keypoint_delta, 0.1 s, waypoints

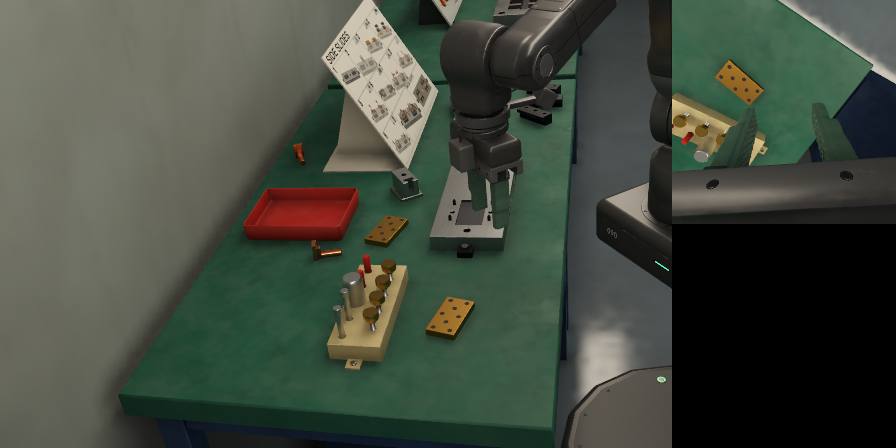R 121 589 986, 1 100 0, 35 0 -94, 48. Base. Camera 830, -8 51 86, 99 15 0

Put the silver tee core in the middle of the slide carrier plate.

R423515545496499499501499501
